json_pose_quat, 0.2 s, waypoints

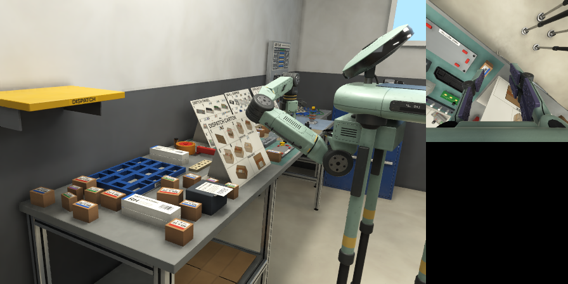R 555 -261 185, -4 -3 -100, -72 69 0, 51. Base. Camera -139 1303 553, 58 -77 -26, -80 -61 4
{"arm": {"position": [0.555, -0.261, 0.185], "rotation": [0.023, 0.392, -0.920, 0.008], "gripper": 0.051}, "base": [0.000, 0.000, 0.000]}

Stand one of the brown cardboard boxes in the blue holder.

{"arm": {"position": [0.567, -0.267, 0.182], "rotation": [0.027, 0.463, -0.886, 0.012]}}
